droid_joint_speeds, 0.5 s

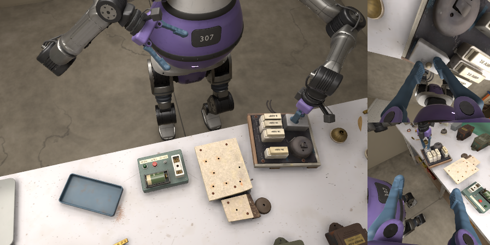R joints 45 56 -9 144 -83 81 34, 338 -160 314, 37 71 -60, 72 -63 -30, 100. L joints 69 39 -66 91 -106 101 78, 534 237 93, 0 0 -100, 51 -86 0, 22. Torso joints 249. Camera 894 -275 957, -44 12 -89, 23 97 1

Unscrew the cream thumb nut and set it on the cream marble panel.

[0.00, 0.00, 0.00, 0.00, 0.00, 0.00, 0.00, 0.00, 0.10, 0.02, -0.14, -0.02, 0.09, -0.07, -2.07, 0.78, 0.000]
